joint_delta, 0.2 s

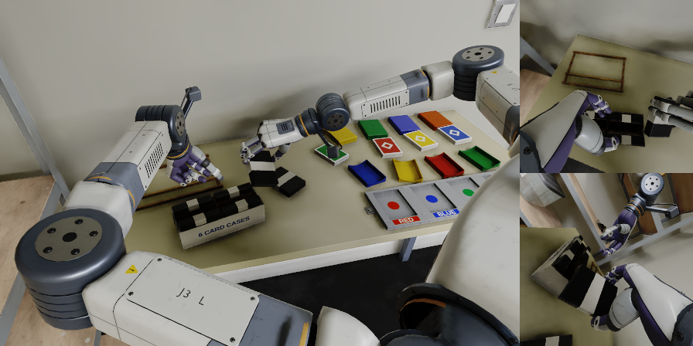R joints 94 46 -109 98 85 -10 -19, 638 -84 126, 50 21 -84, 27 88 38, 69, tips 15 4 124, 24 87 125, 6 88 125, -10 43 56, -22 42 51. L joints 98 32 -99 79 100 -61 68, 634 70 156, -34 -51 -79, -88 -12 46, 46, tips 15 -16 125, 24 -77 126, 6 -77 125, -10 -40 66, -22 -39 59. Torso joints 684. Base. Camera 69 378 671, 60 -49 -63, -65 -76 -3

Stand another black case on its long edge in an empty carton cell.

R392516626533232466709485t501515500i499491500m500493499r500500500l501499501 L493491510479524492523499t500501500i500499500m500499500r500500500l501500499 T502 B500500500
